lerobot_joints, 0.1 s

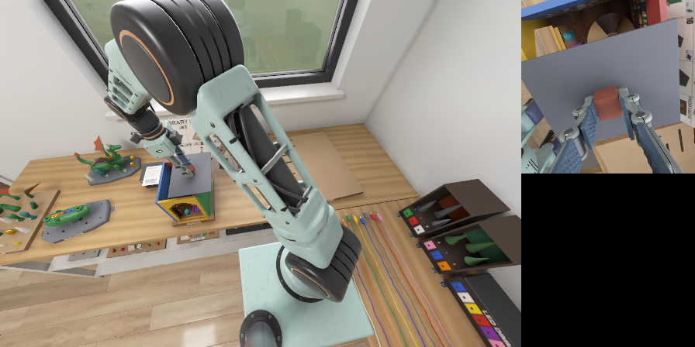R joints -44 35 0 89 -8 63 -42, 421 325 1045, -1 -18 -98, 100 0 -1, 29. Torso joints 443. Base. Head -10 55. Camera -9 123 1569, 56 -10 -82, -17 -99 0
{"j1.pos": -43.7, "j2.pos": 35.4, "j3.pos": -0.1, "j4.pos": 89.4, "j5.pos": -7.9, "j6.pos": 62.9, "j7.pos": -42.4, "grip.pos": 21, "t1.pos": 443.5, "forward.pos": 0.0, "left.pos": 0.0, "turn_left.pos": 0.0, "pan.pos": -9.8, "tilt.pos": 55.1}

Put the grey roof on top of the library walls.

{"j1.pos": -44.9, "j2.pos": 37.1, "j3.pos": 0.2, "j4.pos": 86.6, "j5.pos": -7.9, "j6.pos": 64.2, "j7.pos": -41.2, "grip.pos": 15, "t1.pos": 443.5, "forward.pos": -0.1, "left.pos": 0.0, "turn_left.pos": 0.0, "pan.pos": -9.8, "tilt.pos": 55.1}
